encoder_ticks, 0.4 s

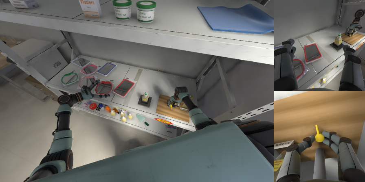R joints 6 27 72 27 -80 -57, 434 -442 35, 0 0 -100, 67 75 0, 18, tips 0 -19 146, 12 16 147, -12 17 147. L joints 15 13 80 84 -69 4, 599 121 281, 42 -87 -25, -91 -40 -14, 126, tips 0 75 145, 12 -74 147, -12 -74 147. Torso joints 861. Base. Camera 124 -19 833, 57 -15 -81, -25 -97 0
2119,2357,2866,2360,1139,1404,18,0,-19,146,12,16,147,-12,17,147,2224,2192,2962,3008,1263,2095,126,0,75,145,12,-74,147,-12,-74,147,861,0,0,2048

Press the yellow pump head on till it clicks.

2112,2370,2948,2368,1072,1440,2,0,-5,140,12,5,143,-12,7,143,2224,2192,2961,3008,1263,2095,126,0,75,145,12,-74,147,-12,-74,147,861,0,0,2048
